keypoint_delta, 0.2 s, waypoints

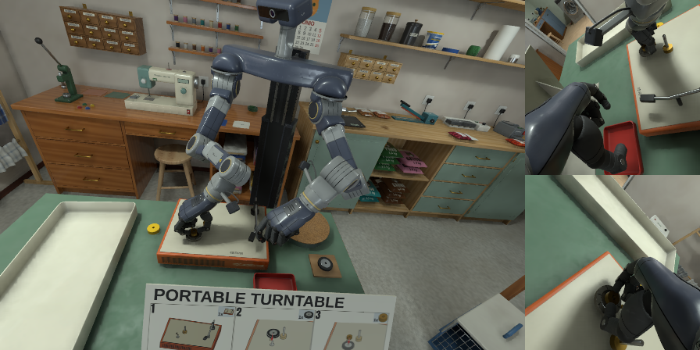R -127 570 484, -1 100 -1, -94 -1 -35, 8, tips 17 30 106, 18 63 108, 6 43 72, -10 40 65, -21 39 59. L 106 483 419, -1 100 0, 94 1 34, 39, tips 15 -10 115, 15 -84 116, 6 -43 74, -10 -40 66, -21 -39 60. Base. Camera 634, 8 56 82, 99 -14 0

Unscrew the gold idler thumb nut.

R500500500493499498508499502t501509496i502490495m501500497r500500497l500500498 L500500500t500500500i500500500m500500499r500500500l500500500 B500500500
